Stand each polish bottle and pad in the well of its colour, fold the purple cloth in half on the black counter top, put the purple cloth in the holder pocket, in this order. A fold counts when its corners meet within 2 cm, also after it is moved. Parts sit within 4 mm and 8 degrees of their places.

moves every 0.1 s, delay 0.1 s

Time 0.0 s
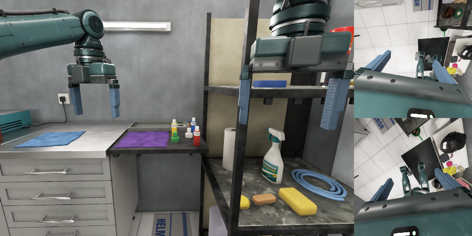C512 R540516316500600500596500473110e571482250 L442519356501600500596499473110e414495294 E516512

hold
R500499500 L500499500
R500495500e500495500 L500495500e500495500
R500490500e500489500 L500490500e500490500
R500486500e500485500 L500486500e499485500
R500482500e500482500 L500482500e500482500
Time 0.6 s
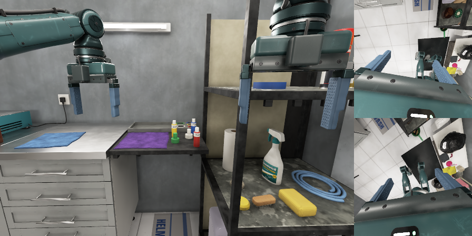C512 R540516316500600500596500473110e571482250 L442519356501600500596499473110e414495294 E516512

R500478500e499480501 L500478500e501479500
R500474500e498480501 L500474500e503478500
R500477500e499480501 L500477500e502479500
R500480500e500480500 L500481500e500480500
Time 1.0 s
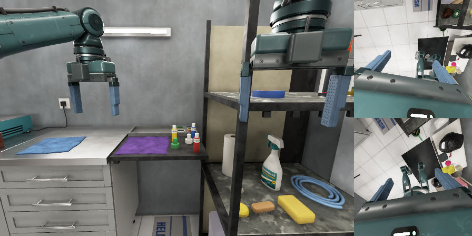C512 R540514316500600500596500473110e570482250 L442517356501600500596499473110e415495294 E516512

R500481500e501480500 L500481500e499480500
R500480500e501480500 L500480500e500480500
R500480500e500480500 L500479500e500480500
R500479500e499480500 L500479500e501480500
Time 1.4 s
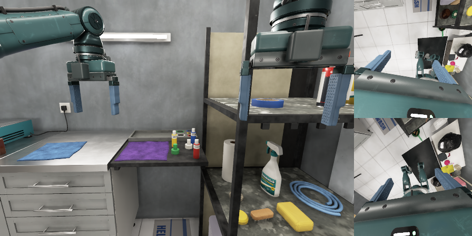C512 R540514316500600500596500473110e571482250 L442517356501600500596499473110e415495294 E516512

R500480500e500480500 L500480500e500480500
R500481500e501480500 L500481500e499480500
R500480500e500480500 L500481500e499480500
R500481500e500480500 L500481500e500480500
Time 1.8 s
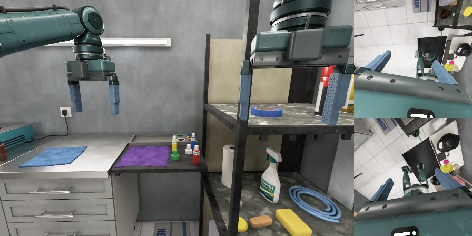C512 R540514316500600500596500473110e571482250 L442517356501600500596499473110e415495294 E516512

R500480500e500480500 L500480500e500480500
R500479500e500480500 L500479500e500480500
R500481500e500480500 L500481500e500480500
R500482500e500480500 L500481500e500481500
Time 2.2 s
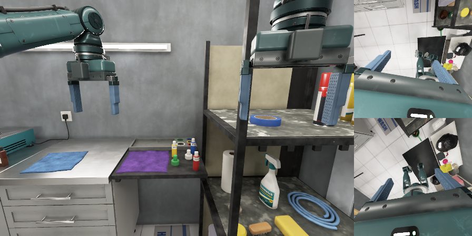C512 R540514316500600500596500473110e570482250 L442517356501600500596499473110e415495294 E516512

R500481500e500480500 L500481500e500481500
R500479500e500480500 L500480500e500480500
R500479500e500480500 L500480500e500480500
R500480500e500480500 L500480500e500480500
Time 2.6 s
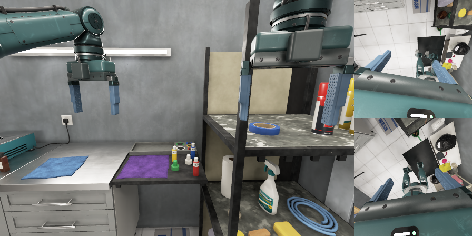C512 R540514316500600500596500473110e570480250 L442517356501600500596499473110e415493294 E516512

R500482500e500480500 L500481500e500481500
R500482500e500480500 L500481500e499481500
R500483500e501480499 L500483500e498481500
R500487500e502481499 L500488500e496482500
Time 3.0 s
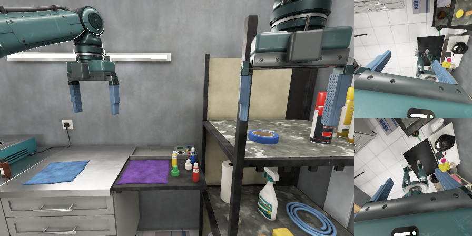C512 R540514316500600500596500473110e570482250 L442517356501600500596499473110e415495294 E516512

R500492500e502488499 L500492500e497489500
Le499496500
hold
hold
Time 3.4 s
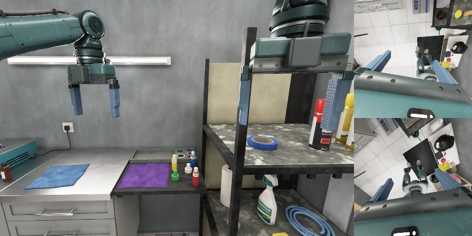C512 R540516316500600500596500473110e571482250 L442519356501600500596499473110e414495294 E516512

hold
R486502505502501506460e506505507 L494499505503497500460
R470505511504502512460e508508511 L486498510506494501460
R455508515504504519460e506508512 L474497515509491501460
R442510517504506525460e505508512 L463496517512488501460
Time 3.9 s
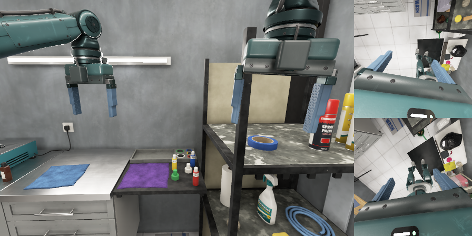C512 R534517318491600503595510471097e573483252 L439519359500600505597501478100e413495293 E516512

R438508516502508529460e505509513 L454494516514486502465
R439505514499509530463e505510514 L449492513514486502500
R442502512495511530500e505512516 L444491508514486502500
R446500511492513530500e505513517 L439491504514485502500
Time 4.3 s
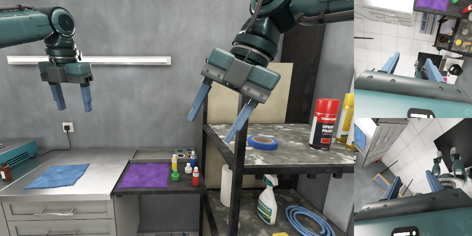C512 R508521325453588508580546462061e575487258 L420516365495597523600506498064e404497288 E516512

R450498510489514529500e506515517 L435492499513485502500
R455497509486514529500e506516517 L434493494512485501500
R461498509483514528500 L435496489511485501500
R467498510481514526500 L436498484509485501500
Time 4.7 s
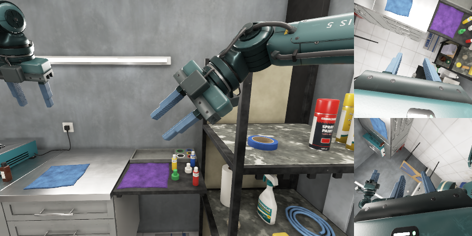C512 R488520328425565509549565442042e576494266 L396513365486591538598506520056e392502279 E516512

R473499511480514525500 L437501480508486500500
R478500511478514524500 L438505477508487500500
R483502511477514522500 L440509474508487500500
R487504512476513521500e507523515 L442513471507487499500
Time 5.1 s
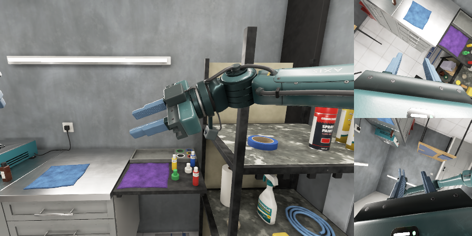C512 R473520333406531513505551414042e579503274 L364514356476585548590501544056e380511269 E516512

R491506513475513521500 L445518468505487498500
R494508513475512520500 L449522467504487497500e483550496
R497511512476511517500 L455525469504489498500e488562514
R499512511478510515500 L462525472503490498500e499563533
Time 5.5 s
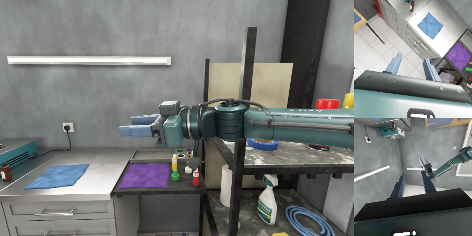C512 R469523339403508525476512404042e583515281 L339521342469581550580493560056e371531264 E516512

R500511509481508513500 L472523477501492497500e506548534
R502509507486506510500e504518505 L481523481500493497500e505529516
R503507505489504507500e504520505 L485520483500495498500e501519501
R502508504489504507500 L484520482500495498500e499516496
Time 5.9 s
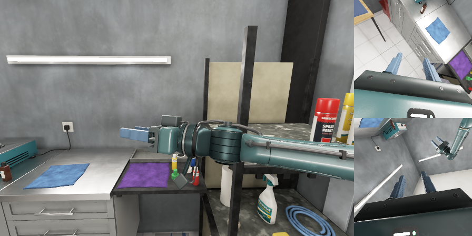C512 R468528343407499536465479409042e585527284 L327532332467580550572487568056e371551275 E516512

R502509505489504507500 L486519485500495497500e499513496
R502511506487505508500 L486522485500495497500e500516496
R505517507480508512500 L483536479500494495500e503528496
R507524508475509515500 L482550474500493493500e504535494
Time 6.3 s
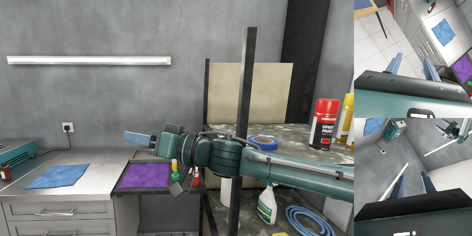C512 R469532345410496543463459417042e586539287 L320542325467581548566483573056e371559273 E516512

R509528508473510516500e497566500 L486558475500494492500e507540492
R511531506471510516500e493567495 L493561478499495491500e511541493
R513534504471510516500e491563490 L501563483499495490500e514540494
R514537503472511516500e489557486 L509563487498497490500e516540493
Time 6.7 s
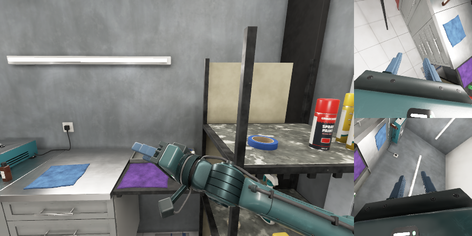C512 R473542348417496556465426443042e585565287 L315562315472584546558476578056e375576270 E516512

R515539500472511516500e489553482 L516564492498499490500e519539493
R516540497471511516500 L523562496498500489500e522537493
R517542494471512515500 L530560501497501489500e523535493
R517544492471512515500 L536557505497503489500e524533493
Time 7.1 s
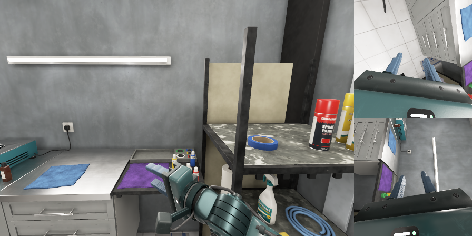C512 R479559348427505568481403487042e581589279 L320591311484589543550470581056e383594267 E516512

R518546489472512515500 L541553508498505489500e525530493
R519546485472513514500 L546548511498506489500e523526486
R520547481471514513500 L551543514498507489500e517521476
R520548477471514513500 L554538515498509490500e511515470
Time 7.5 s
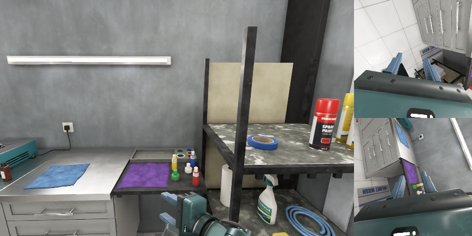C512 R488581342439525576508408537042e576606267 L339618314503592540549464579056e394607263 E516512

R520549474472515513500 L557533516498510490500e507509469
R521548470472515512500 L560528517498511490500e502503472
R521548466472516511500 L563523517499512491500e496498475
R522547462472517510500 L565518516499513492500e494496481
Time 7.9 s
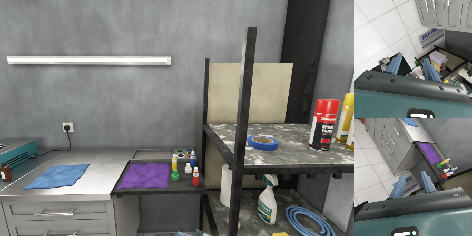C512 R497603331449547572536436568042e574618250 L364633321522591535555459573056e398612250 E516512

R522546457472517510500 L565513516499514493500e492494490
R521544453472518509500 L566508515499515493500e497498502
R521541450472518507500 L567502513499517494500
R521538447472518506500 L566497512500518496500
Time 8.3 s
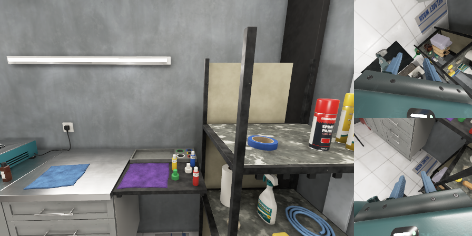C512 R507623312459569559563475574042e572625231 L392639328538589526564454562056e396611246 E516512

R520535444473518505500 L566492511501519498500e501500518
R518530445475517503500 L566489508502521499500e495494520
R513521455480513501500 L564485504503522501500e497495524
R509513469487509500500 L554484502503520502500e496493525
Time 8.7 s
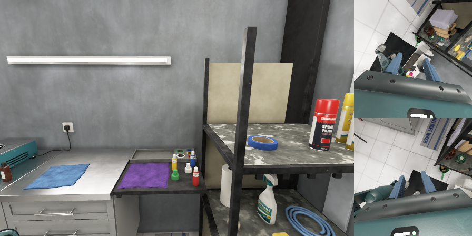C512 R516637290466585540580504560042e570626211 L418637333546587516576452544056e397611253 E516512

R505506486494504500500 L529490501502511502500e495493516
R501502497498501500500 L507496501
hold
hold
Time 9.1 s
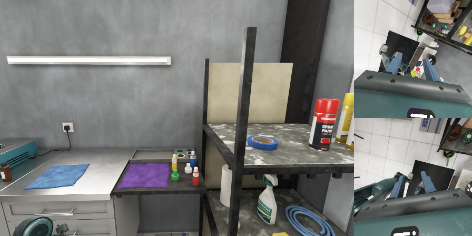C512 R519641279469591529586514548042e570625205 L437633334546588508585453524056e395609260 E516512

R500500500
hold
hold
hold
L525488499503512504500e497493518
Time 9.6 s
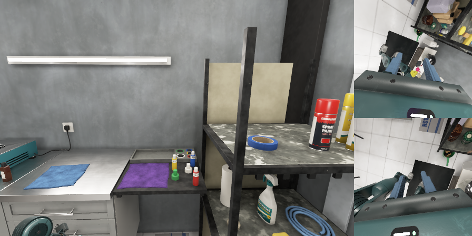C512 R519641279469591529586514548042e570625205 L436633334547588509585453524056e395609260 E516512

L549476497506524508500e494483538
L552470495509527513500e492474548
L545468494513527515500e496469552
L536466495516526517500e500466552
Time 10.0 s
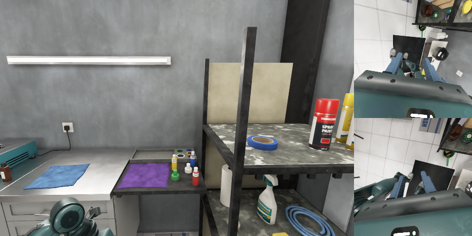C512 R519642279469591529586514548042e570625205 L452624333537593504593463496056e393603274 E516512

L527466497517523518500e506466549
L518472500515517515500e508472537
L511479501512512510500e507480524
L505489500507506505500e503489512
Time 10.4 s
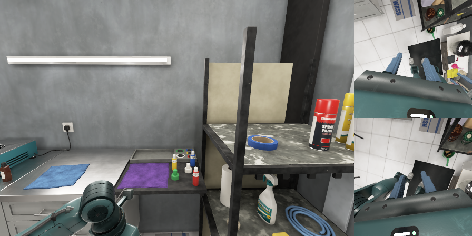C512 R519641279469591529586514548042e570625205 L466609332514597520590496457056e395589294 E516512

hold
hold
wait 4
L501501500
hold
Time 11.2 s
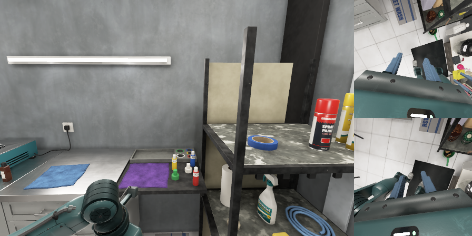C512 R519641279469591529586514548042e570625205 L466607332512597523589500454056e396586297 E516512

hold
hold
L500500500500501500500
L501499500
L504499499500501500500e501496503
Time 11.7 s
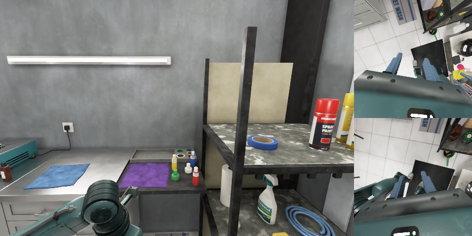C512 R519641279469591529586514548042e570625205 L467607332512597523589500454056e396586297 E516512

L508498499501503500500e501493506
L510497500501504499500e501490507
L512497499501504499500e501488509
L513497498502505500500e503485511
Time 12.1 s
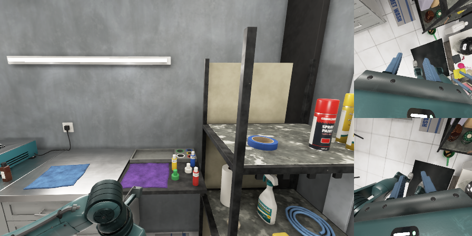C512 R519641279469591529586514548042e570625205 L469607332513596523587500451056e396584299 E516512

L514498498502505500500e502483511
L514498498501505499500e501480511
L512498497501505500500e500477511
L510499496501505501500e499475510
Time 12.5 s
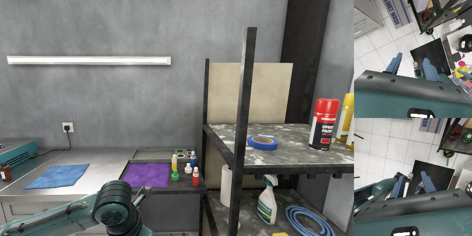C512 R519641279469591529586514548042e570625205 L476605331515596525583501444056e397576304 E516512

L508500496500504501500e500473509
L505501497500503501500e499473507
L502502498500502501500e498472505
L499502499e498470503
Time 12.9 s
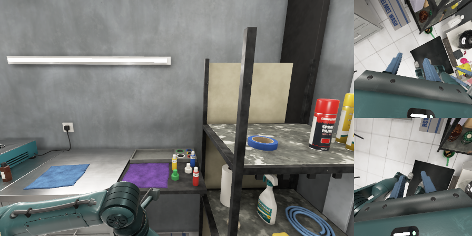C512 R519642279469591529586514548042e570625205 L480605330515596525579503439056e397565308 E516512

L496503500499500501500e496470501
L493503500499499501500e496472499
Re500499500 L491503501499497501500e495473497
L489502502499496500500e496474495
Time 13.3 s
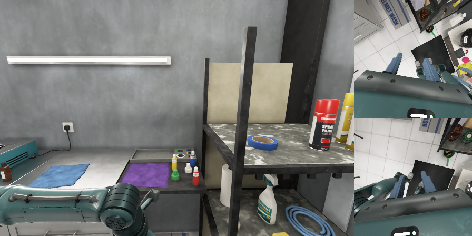C512 R519641279469591529586514548042e570625205 L479606330514596524579504438056e396552309 E516512

L488502502498495500500e495477494
L487502502498495500500e495479493
L488501503499495500500e495482493
L489501503499495499500e494483492
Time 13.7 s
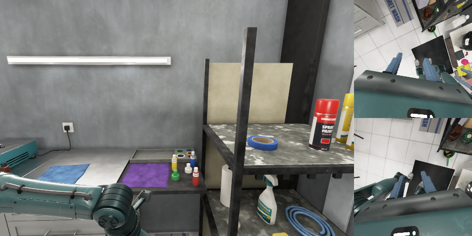C512 R519642279469591529586514549042e570625205 L473608331512596523583503444056e393541306 E516512

L489501502499495499500e495485492
L490500502499495499500e496488493
L493500501499496499500e498491495
L494500502500497499500e497493495
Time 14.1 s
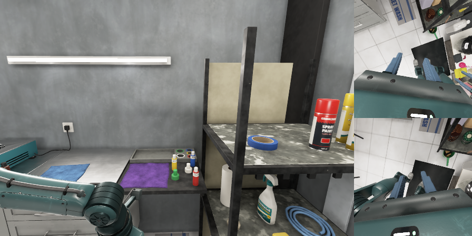C512 R519641279469591529586514548042e570625205 L468608332512597523587501451056e391535303 E516512

R500500500 L496500501500498500500e498496497
L498499500e500498499
Le500499500
L500500501500500500500
